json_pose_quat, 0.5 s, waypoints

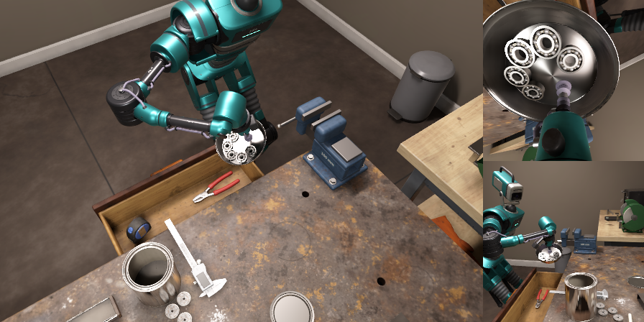R 396 -195 53, -6 35 -93, -95 28 17, 0. Camera 961 -589 896, -49 32 -81, 55 84 0
{"arm": {"position": [0.396, -0.195, 0.053], "rotation": [0.080, -0.579, 0.795, 0.164], "gripper": 0.000}}

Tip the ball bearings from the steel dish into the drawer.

{"arm": {"position": [0.381, -0.198, 0.049], "rotation": [0.162, -0.549, 0.753, 0.324]}}
